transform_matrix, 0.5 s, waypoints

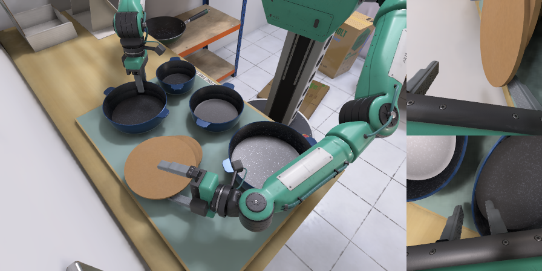R 621 -315 57, 10 8 -99, 79 60 13, 36. L 842 54 102, 30 -94 -15, 10 19 -98, 110. Camera 974 273 601, -47 -39 -79, -64 77 0
right matrix: -0.602 0.792 0.101 0.621 0.798 0.596 0.083 -0.315 0.006 0.131 -0.991 0.057; gripper: 0.036
left matrix: -0.948 0.098 0.302 0.842 -0.280 0.188 -0.941 0.054 -0.149 -0.977 -0.151 0.102; gripper: 0.110

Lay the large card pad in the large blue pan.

right matrix: -0.589 0.802 0.102 0.621 0.808 0.583 0.082 -0.315 0.006 0.131 -0.991 0.056; gripper: 0.004
left matrix: -0.948 0.098 0.302 0.842 -0.281 0.183 -0.942 0.054 -0.148 -0.978 -0.146 0.102; gripper: 0.070
